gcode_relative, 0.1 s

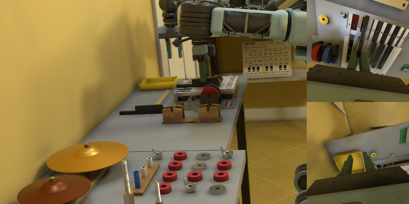R 606 -260 105, 0 0 -100, -100 0 0, 32. L 450 11 68, 1 0 -100, 1 -100 0, 10. Base. Camera 146 1732 468, 27 -93 -26, -96 -25 -11

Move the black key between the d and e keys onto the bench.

T2 G91 G1 X5.2 Y1.0 Z15.4 A-0.1 B-0.1 C1.4 S0.2
